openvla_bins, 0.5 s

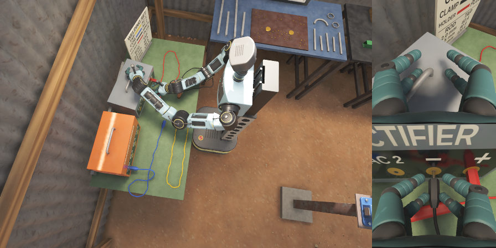R -220 -238 1459, -75 -3 66, 30 -90 30, 26, tips 19 -21 131, 19 21 131, -19 16 131, -19 -15 130. L -334 -348 1355, -32 -60 73, 93 -33 14, 40, tips 19 28 131, 19 -28 131, -19 -28 131, -19 28 131. Base. Camera 2204, 5 -31 -95

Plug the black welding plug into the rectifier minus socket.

122 126 129 128 128 128 60 128 128 128 128 128 128 128 128 128 128 128 128 128 128 128 128 128 128 91 128 128 128 128 128 128 128 129 128 128 128 128 128 128 128
